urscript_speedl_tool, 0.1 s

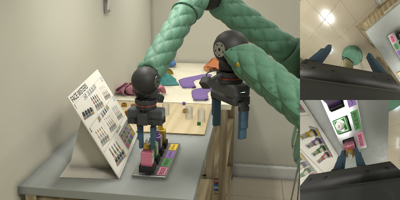R -17 546 1493, 1 100 0, 96 -1 -29, 27. L 198 407 1234, 0 100 0, -41 0 91, 110. Camera 642, 0 26 97, 100 1 0

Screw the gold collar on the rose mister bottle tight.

speedl(in_tool([0.000, 0.000, 0.000, 0.00, 0.00, 0.00]), a=5) # right
rq_move(171) # right
speedl(in_tool([0.000, 0.000, 0.000, 0.00, 0.00, 0.00]), a=5) # left
rq_move(0) # left
